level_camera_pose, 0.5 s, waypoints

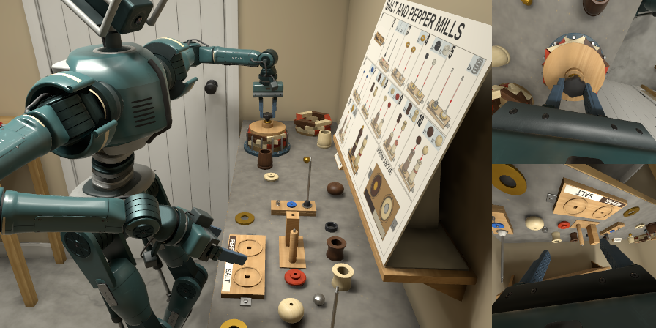R -41 517 651, 67 62 41, -53 1 85, 94. L 81 523 1439, 1 100 0, -100 1 3, 35. Base. Camera 662, 0 45 89, 100 0 0
R490629413567562541447501585094 L520631610501600500400501503035 B500500500

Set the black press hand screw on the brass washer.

L520631610502600499454502589000
